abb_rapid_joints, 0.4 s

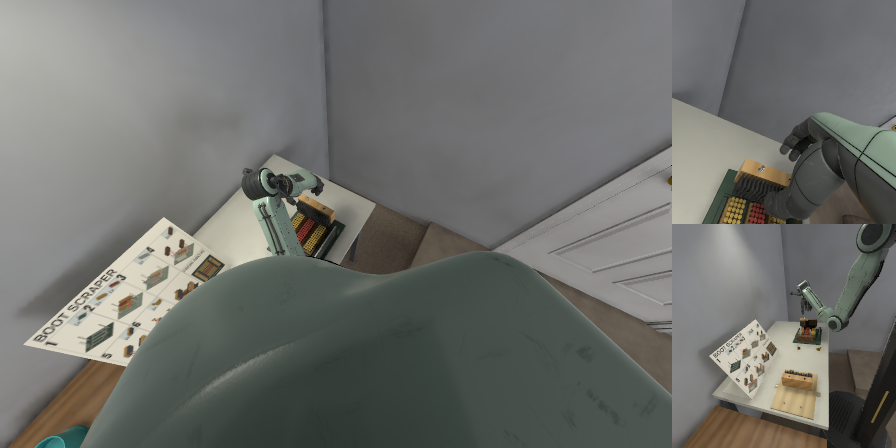R joints 10 11 119 -36 -104 52, 544 -192 220, 10 -3 -99, 22 -97 5, 64, tips 20 14 149, 28 98 150, 5 97 150, -16 99 146. Torso joints 724. Base. Camera 83 -36 890, 39 -25 -89, -55 -83 0
MoveAbsJ [9.8,10.8,118.7,-35.8,-104.1,52.3], vmax, fine, tool0;
g_MoveTo 64.2;
Set_thumb [19.6,14.4,148.6];
Set_index [27.6,98.0,150.2];
Set_middle [4.9,97.5,150.1];
Set_ring [-15.9,98.8,145.8];
Set_torso [724.4];
Set_base [0.0,0.0,0.0];

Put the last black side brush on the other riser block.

MoveAbsJ [9.5,10.8,118.8,-36.0,-104.2,52.4], vmax, fine, tool0;
g_MoveTo 64.4;
Set_thumb [19.8,13.9,148.4];
Set_index [27.6,97.5,150.2];
Set_ring [-15.9,99.0,145.9];
Set_base [0.0,0.0,9.3];
